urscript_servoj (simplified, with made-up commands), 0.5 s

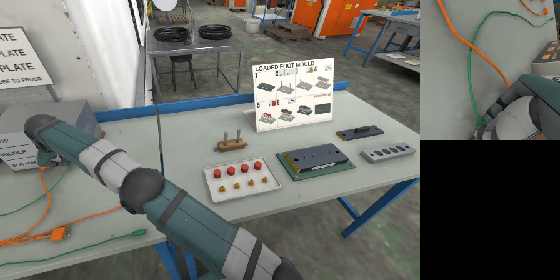R joints -46 63 27 58 -59, 612 542 42, 48 -24 -84, -3 96 -29, 1, tips 17 35 124, 16 57 126, 7 45 63. Torso joints 476. Base. Head -15 42. Camera 20 152 575, 72 -19 -67, -26 -97 0
servoj([-0.8023, 1.1025, 0.4668, 1.0098, -1.0281])
rq_move(254)
set_thumb([0.017, 0.035, 0.124])
set_index([0.016, 0.057, 0.126])
set_middle([0.007, 0.045, 0.063])
set_torso([0.476])
set_base([0.000, 0.000, 0.0000])
set_head([-0.2635, 0.7329])

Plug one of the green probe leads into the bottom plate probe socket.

servoj([-0.7933, 1.1265, 0.4246, 1.0281, -1.0284])
rq_move(255)
set_thumb([0.018, 0.059, 0.115])
set_index([0.020, 0.032, 0.115])
set_middle([0.007, 0.045, 0.062])
set_base([0.000, 0.000, -0.0001])
set_head([-0.2616, 0.7301])
